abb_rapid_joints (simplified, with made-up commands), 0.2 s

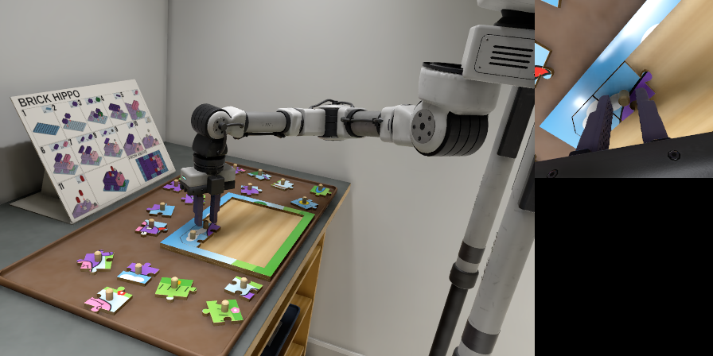R joints 49 77 -90 113 -103 95 97, 687 63 44, 0 -1 -100, -55 -84 1, 27. Torso joints 607. Base. Camera 273 839 482, 32 -88 -35, -92 -37 10
MoveAbsJ [49.0,76.7,-90.5,113.1,-102.7,95.2,96.8], v10, fine, tool0;
g_MoveTo 26.8;
Set_torso [607.3];
Set_base [0.0,0.0,0.0];

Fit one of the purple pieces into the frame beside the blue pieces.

MoveAbsJ [47.1,78.2,-88.5,113.0,-100.6,96.3,96.3], v150, fine, tool0;
Set_base [-0.2,0.0,0.0];
